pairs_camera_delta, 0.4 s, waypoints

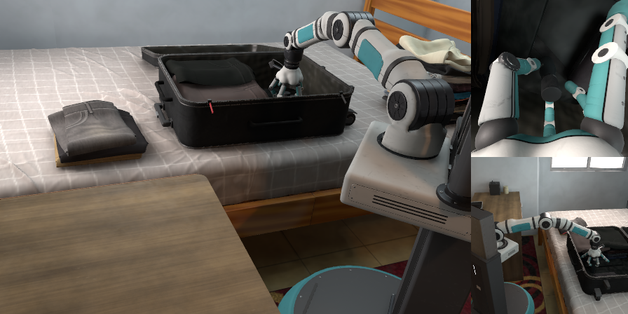R 205 -233 1795, -8 79 60, 98 17 -10, 60, tips 0 -38 146, 108 -35 134, 22 31 146, -22 31 146, -111 -36 131. Camera 1354, 7 -86 -50

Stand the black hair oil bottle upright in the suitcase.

position x=+8 y=-74 z=-49 rotation rx=-0.2 ry=+0.0 rz=+0.0 grip=+1 thumb thumb_x=+0 thumb_y=+0 thumb_z=+0 index index_x=+2 index_y=-1 index_z=-2 middle middle_x=+0 middle_y=+0 middle_z=+0 ring ring_x=+0 ring_y=+0 ring_z=+0 little little_x=-3 little_y=-1 little_z=-3
